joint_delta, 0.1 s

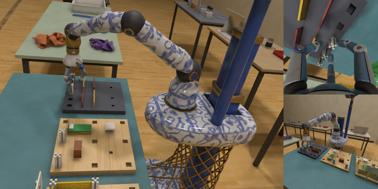R joints -7 52 -46 81 39 64 -44, 573 -186 76, 0 0 -100, 100 0 0, 44, tips 0 -30 146, 26 15 146, -26 15 147. Torso joints 498. Base. Camera 497 920 692, -22 -83 -51, -98 17 15

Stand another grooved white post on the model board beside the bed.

R500502501501501497500494t500504500i496498500m504498500 B500500500
